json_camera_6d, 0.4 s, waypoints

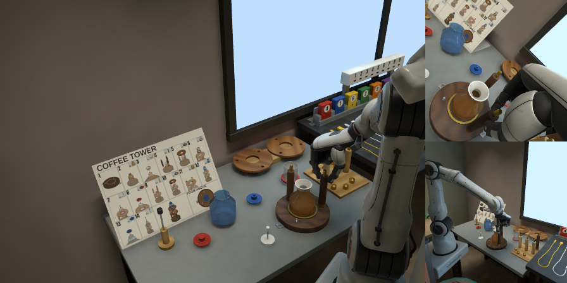R 379 116 1248, 6 86 51, -75 -30 59, 8, tips 22 45 176, 22 85 178, 10 64 89, -14 61 80, -31 59 73. Base. Camera 935, -7 -85 -52
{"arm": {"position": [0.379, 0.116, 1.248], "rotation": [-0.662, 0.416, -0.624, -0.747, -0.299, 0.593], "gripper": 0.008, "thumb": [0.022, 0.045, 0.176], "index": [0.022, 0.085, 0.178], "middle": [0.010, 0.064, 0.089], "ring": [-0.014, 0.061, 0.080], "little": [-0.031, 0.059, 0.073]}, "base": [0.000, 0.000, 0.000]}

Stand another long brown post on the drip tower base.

{"arm": {"position": [0.380, 0.121, 1.250], "rotation": [-0.662, 0.416, -0.624, -0.747, -0.300, 0.593], "gripper": 0.000, "thumb": [0.023, 0.060, 0.172], "index": [0.024, 0.071, 0.174], "middle": [0.010, 0.064, 0.089], "ring": [-0.015, 0.061, 0.080], "little": [-0.030, 0.059, 0.073]}, "base": [0.000, 0.000, 0.000]}
